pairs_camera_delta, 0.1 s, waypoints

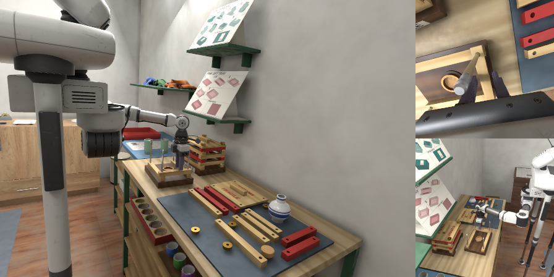R -141 138 1149, -9 97 22, 48 23 -85, 34. Base. Camera 490, 9 -97 -21

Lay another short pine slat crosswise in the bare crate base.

position x=+12 y=-16 z=-14 rotation rx=+0.2 ry=-0.1 rz=+0.0 | base forward=-1 left=+0 turn_left=+0.0
